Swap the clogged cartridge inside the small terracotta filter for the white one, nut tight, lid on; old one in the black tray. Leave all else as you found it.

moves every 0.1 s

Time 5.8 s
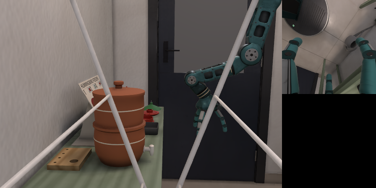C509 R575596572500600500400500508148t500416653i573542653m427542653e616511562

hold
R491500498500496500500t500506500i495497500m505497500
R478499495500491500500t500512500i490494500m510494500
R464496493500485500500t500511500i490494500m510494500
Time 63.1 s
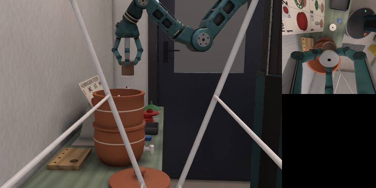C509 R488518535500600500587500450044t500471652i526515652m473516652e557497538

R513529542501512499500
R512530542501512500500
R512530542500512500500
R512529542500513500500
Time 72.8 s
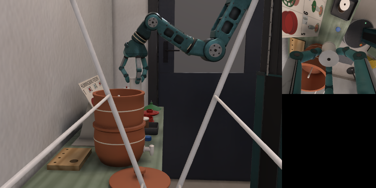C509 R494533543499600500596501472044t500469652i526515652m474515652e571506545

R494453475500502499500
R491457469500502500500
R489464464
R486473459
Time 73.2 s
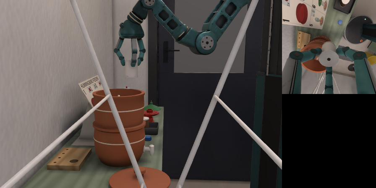C509 R490516529499600501595501470044t500469652i526515652m474515652e560499537

R483484455
R481497454499499500500
R480510455499499500500
R484519465
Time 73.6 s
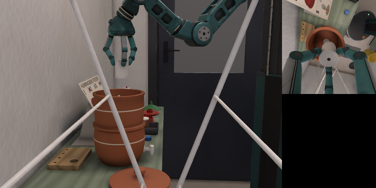C509 R482516509500600500596500471044t500469652i526515652m474515652e553491527

R490524478
R495525490
R498522498
R500515501
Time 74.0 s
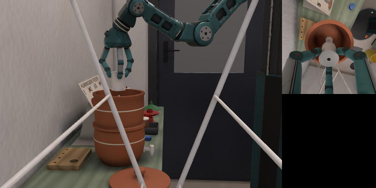C509 R480527505500600500596500471044t500469652i526515652m474515652e554491524

R501507501
hold
hold
hold
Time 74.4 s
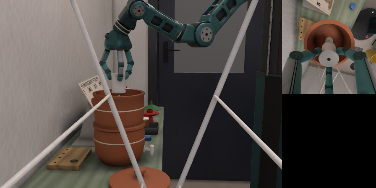C509 R480528505500600500596500471044t500469652i526515652m474515652e555491525

R500503500
R501506500
R501506500500503500500
R500504500500506500500
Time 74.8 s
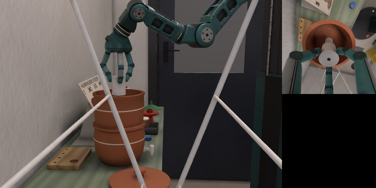C509 R480530505500600500595500468044t500469652i526515652m474515652e555492525

R500504500500506500500
R500503500500506500500
R500502500500504500500
hold
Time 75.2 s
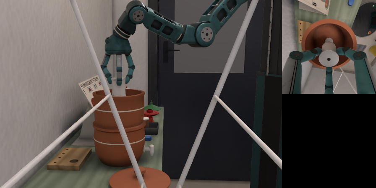C509 R480531505500600500592500462044t500469652i526515652m474515652e555491524

hold
hold
R500510500
R500521500
R501526500
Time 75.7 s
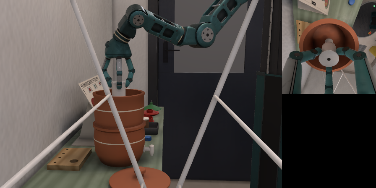C509 R480535505500600500592500462044t500469652i526515652m474515652e556492525

R500525500
R500524500
R500520500
R500516500
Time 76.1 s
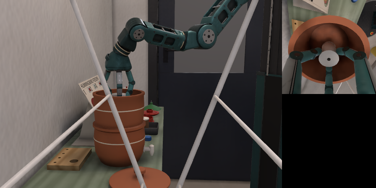C509 R480547505500600500592500461044t500469652i526515652m474515652e557493525

R500511500
R501506500
hold
hold
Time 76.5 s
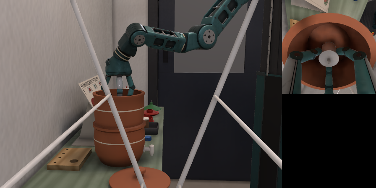C509 R480550505500600500592500461044t500469652i526515652m474515652e557494525

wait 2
R500500501t500508498i490494497m510494497
R500500501500501500500t500499500i499500500m501500500
Ri501500500m499500500
R500498500t500499500i501501500m499501500
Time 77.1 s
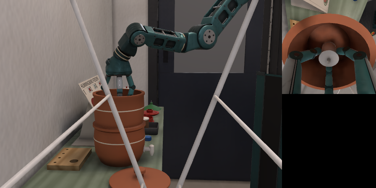C509 R480550505500600500592500461047t500468652i527516652m473516652e557494525

R500488500t500498500i502501500m499501500
R500476500500499500500t500498500i502501500m498501500
R500468500t500495500i504503500m496502500
R501465501
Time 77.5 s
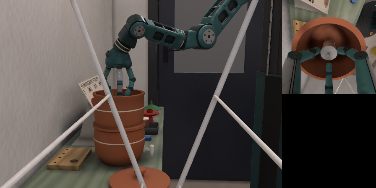C509 R480543506500600500592500461051t500465652i529517652m471517652e557493525

R504465507500501500500i503502500m497502500
R509467516
R516473528500503499500
R523480538500504499500
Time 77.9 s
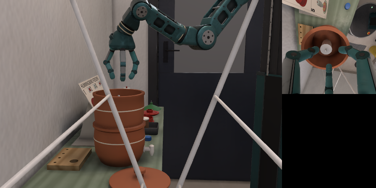C509 R484527512499600500591501459059t500462652i533519652m467519652e557495528

R527493544500505499500
R527505546501505499500
R525517544501505499500
R523527540500505499500
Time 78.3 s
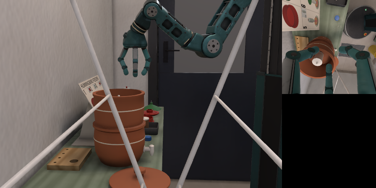C509 R494526529499600500589500453059t500462652i533519652m467519652e567503537

R519535536500505500500
R516539532501505500500
R513543529501504500500
R511546526500504500500
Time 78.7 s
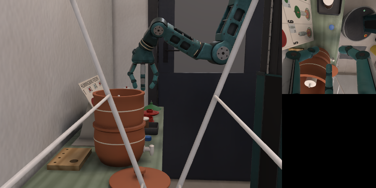C509 R503544546500600500585500447059t500462652i533519652m467519652e579509544

R509548524500504500500
R506548522501503500500
R504549520501503500500
R503550517500503501500
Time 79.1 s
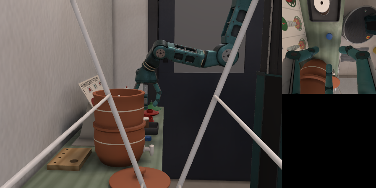C509 R506563555501600500582499443059t500462652i533519652m467519652e586511547

R502548513500502501500
R502545509
R500535504501501501500
R500524501
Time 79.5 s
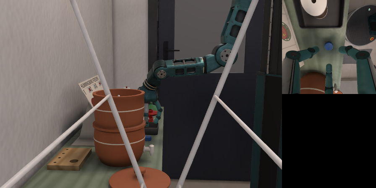C509 R507585560501600500580500440059t500462652i533519652m467519652e585511548

R500512500
R500504500
hold
hold
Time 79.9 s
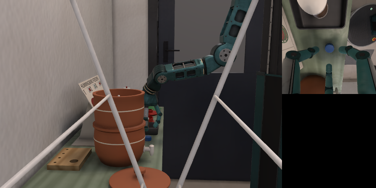C509 R507588560500600500580500440059t500462652i533519652m467519652e584511548

R501509500t500502500i498499500m502499500
R501518500t500504500i496498500m504498500
R500520500
R499518500t500504500i496498500m504498500
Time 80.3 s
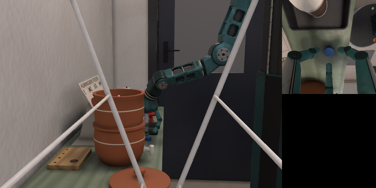C509 R507595560500600500580500440052t500465652i530517652m470517652e582510548

R500518500t500504500i496498500m504498500
R500515500t500500501i499499500m501499500
R500509500t500504499i493496498m507496498
Rt500502500i499499500m501499500
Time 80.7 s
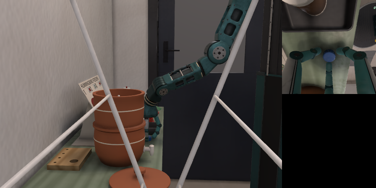C509 R507601560500600500580500440046t500468652i527515652m473515652e577509548

Rt500505499i495497499m505497499
Rt500509498i490494497m510494497
Rt500501501i499500501m501500501
Rt500502501i498499501m502499501
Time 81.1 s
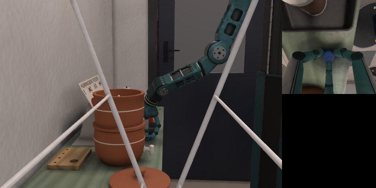C509 R507601560500600500580500440033t500474652i521512651m479512651e578509548

Ri500500501
Rt500508497i490494496m510494496
Rt500514494i483490491m517490491
Rt500515494i482490491m518490491
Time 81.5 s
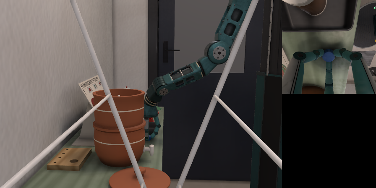C509 R507601560500600500580500440027t500477651i518511651m481511651e578509548

R500498500
R500487500t500513495
R500475500
R500465498500498500500
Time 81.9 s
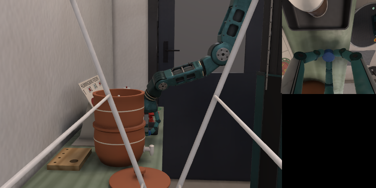C509 R507593560499600500580501440027t500477651i518510651m482511651e581510548

R499459495500497500500
R497454490500495499500
R495451486500493499500
R493450484500492499500
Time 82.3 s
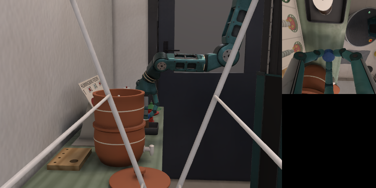C509 R505573556499600501585501447027t500477651i518510651m482511651e586512547

R493451483499492499500
R491451481499491500500
R490451481500490500500
R489452479500490499500
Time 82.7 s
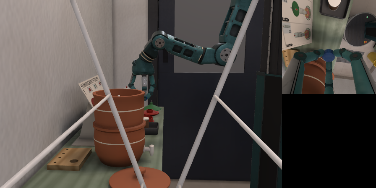C509 R502551547499600500592501460027t500477651i518510651m482511651e583511546

R488454477500490499500
R487456474500490499500
R485459472499490499500
R482464468499489500500
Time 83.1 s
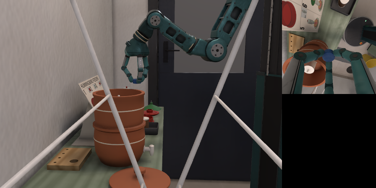C509 R495532536500600500597500475027t500477651i518510651m482511651e572506542

R480469463500489500500
R478479458500489500500
R477489455500490500500
R478502455500491500500
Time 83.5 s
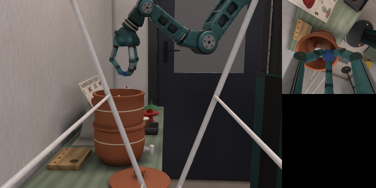C509 R486525517500600501600500490027t500477651i518510651m482511651e560498534

R480513458499491500500
R486521470499493500500
R492524483
R496524493499499501500
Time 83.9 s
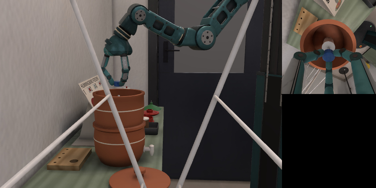C509 R480534505501600500600499499027t500477651i518510651m482511651e557494528

R499520499
R501512501
hold
hold
hold
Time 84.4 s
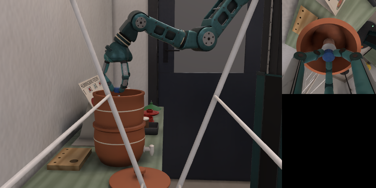C509 R480538505500600500600500499027t500477651i518510651m482511651e558495528

R500503500
R500507500500498500500
R500507500500494500500
R500505500500491500500
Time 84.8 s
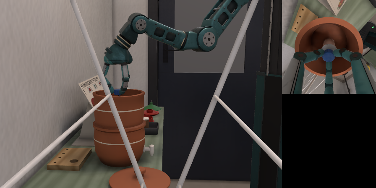C509 R480540505500600500600500503027t500477651i518510651m482511651e558496529

R501504500500490500500
R500504500500490500500
R500502501500494500500
hold
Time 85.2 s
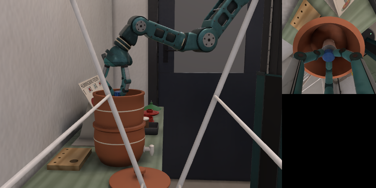C509 R480542505500600500599500516027t500477651i518510651m482511651e559496530

R500500500
hold
hold
R500501500
R500502500
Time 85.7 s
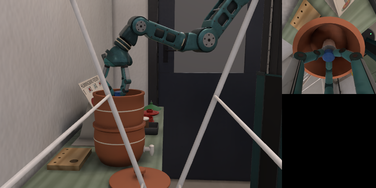C509 R481542505500600500599500516027t500477651i518510651m482511651e559496530

R500503500
R499503500500503500500
R500502500500523500500
R500500500500545500500
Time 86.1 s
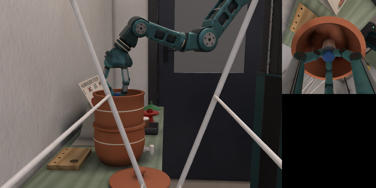C509 R481543505500600499600499492027t500477651i518510651m482511651e559496529

R499500500501555500500
R499500500501556500500
R499500500500557501500
R499500500500557501500
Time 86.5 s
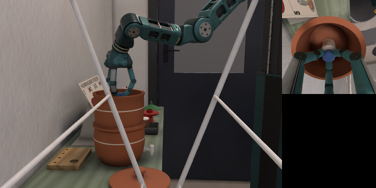C509 R481543505500600499559499420027t500477651i518510651m482511651e552487521

R500500500499556502500
R500500500497556504500
R500500501494556506500
R501500501493557507500
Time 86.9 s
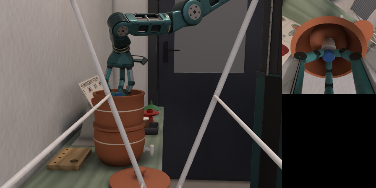C509 R480543505491600496479495402027t500477651i518510651m481511652e542473517

R501500501491556506500
R501500501489556504500
R500500501489556502500i484492492m518489490
R500500501489556499500t500511495i483491491
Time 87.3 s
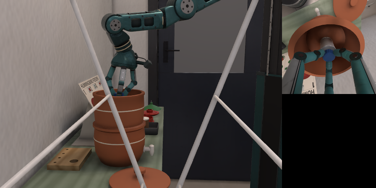C509 R481543505482598495414482453027t500478651i519511652m481511652e537467521

R499500501489555497500
R499501500489555496500t500510496i482491490
R499501500491556494500i481491490
R499501500492557493500i481491490
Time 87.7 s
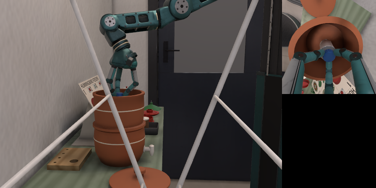C509 R480543505486599497407488535027t500478651i519511652m482511651e534467528

R498501500494557492500i481491490m518490490
R498500500496556491500i481491490m517491491
R498501500498556492500i481491490m517491491
R498501500499557495500i481491489m517491491
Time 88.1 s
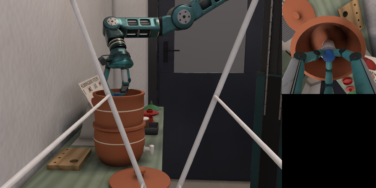C509 R480543506499600501464499593027t500477651i518511652m482510651e538475534

R499500500499558498500t500512495i482491490m517492491
R499500500499558501500i482492491m517492492
R500500500499557502500i482492491m517492492
R500500500499557502500i482492491m517491491
